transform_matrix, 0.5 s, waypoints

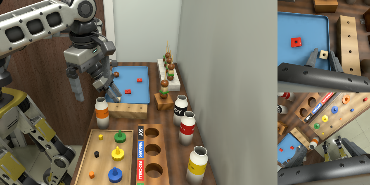R 497 -100 261, 1 9 -100, -24 -97 -9, 110. L 454 182 33, 58 2 -82, 3 -100 0, 35. Base. Camera 743 -558 551, -21 82 -53, 97 25 0
right matrix: 0.970 -0.241 0.012 0.497 -0.242 -0.966 0.091 -0.100 -0.010 -0.091 -0.996 0.261; gripper: 0.110
left matrix: 0.816 0.030 0.577 0.454 0.025 -1.000 0.017 0.182 0.577 0.001 -0.817 0.033; gripper: 0.035
base: 0.000 0.000 0.000

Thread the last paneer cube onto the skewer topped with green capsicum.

right matrix: 0.970 -0.241 0.012 0.497 -0.241 -0.966 0.091 -0.100 -0.010 -0.091 -0.996 0.261
left gripper: 0.020
